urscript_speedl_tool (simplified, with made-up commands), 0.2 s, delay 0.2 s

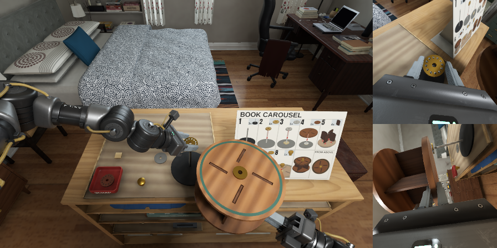R 205 540 176, -82 -1 57, -1 100 1, 12. L 13 533 414, 66 64 39, 51 0 -86, 53. Camera 734, 0 73 69, 100 0 0

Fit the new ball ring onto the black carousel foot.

right: speedl(in_tool([0.000, 0.000, 0.000, 0.00, 0.00, 0.00]), a=5)
right: rq_move(255)
left: speedl(in_tool([-0.024, -0.001, 0.020, 0.00, 0.00, 0.00]), a=5)
left: rq_move(154)
